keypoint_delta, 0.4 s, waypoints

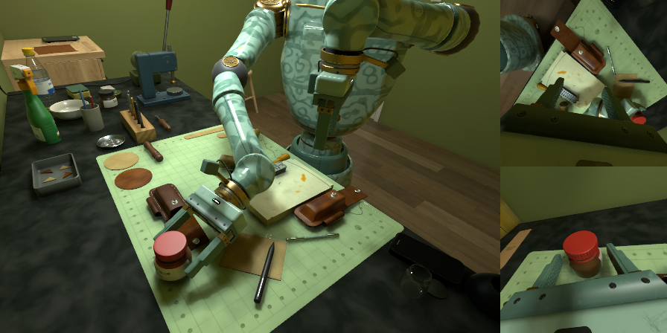R -113 383 300, -65 34 -69, -73 0 69, 82. L 153 236 468, 0 100 0, -45 -1 -89, 72. Camera 421, 2 56 83, 100 -3 0

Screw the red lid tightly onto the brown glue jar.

R497508498501501499500501498 L500500500
